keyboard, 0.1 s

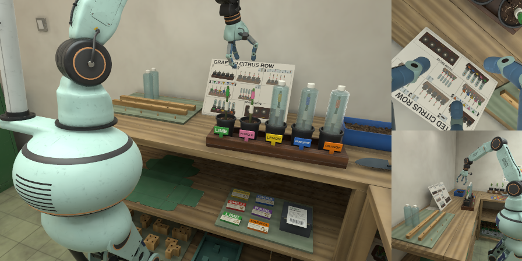R 185 157 1105, 31 93 21, -92 24 31, 75, tips 0 -45 146, 39 23 146, -40 23 146. Base. Camera 474, 1 39 92, 100 -2 0

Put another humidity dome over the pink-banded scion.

> a19 w18 q2
